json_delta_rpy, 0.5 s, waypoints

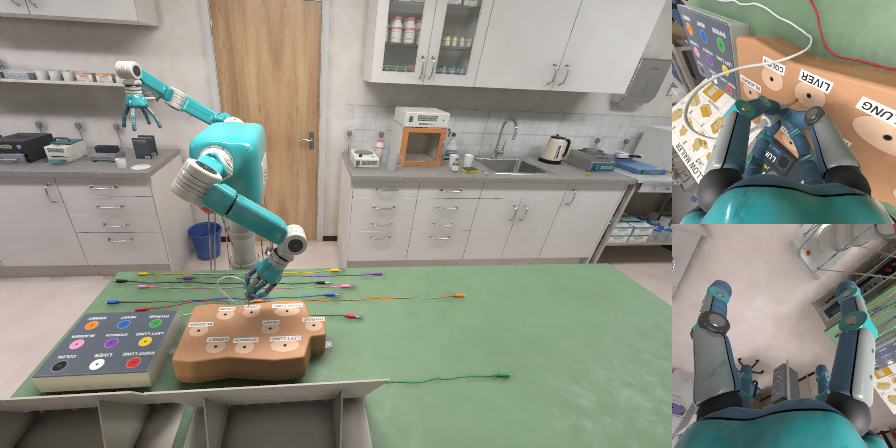R 398 -125 1337, -1 0 -100, 0 100 0, 126, tips 0 -73 123, 72 0 123, 0 72 123, -72 0 123. L -133 621 1005, 60 10 -80, -42 -81 -42, 3, tips 0 3 120, 15 0 121, 0 -14 121, -5 0 122. Base. Camera -271 1355 1625, -12 -88 -47, -99 11 5

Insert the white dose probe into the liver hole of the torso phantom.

{"right": {"position": {"x": 0.3, "y": -0.1, "z": -0.1}, "thumb": {"thumb_x": 0.0, "thumb_y": 0.1, "thumb_z": 0.0}, "middle": {"middle_x": 0.0, "middle_y": -0.1, "middle_z": 0.0}}, "left": {"position": {"x": 0.0, "y": -0.2, "z": -6.9}, "rotation": {"roll": 0.1, "pitch": 0.2, "yaw": 0.0}, "grip": 0.00, "thumb": {"thumb_x": 0.0, "thumb_y": -20.6, "thumb_z": -16.6}, "index": {"index_x": -31.1, "index_y": 0.0, "index_z": -23.2}, "middle": {"middle_x": 0.0, "middle_y": 31.1, "middle_z": -24.1}, "ring": {"ring_x": 32.2, "ring_y": 0.0, "ring_z": -30.2}}}
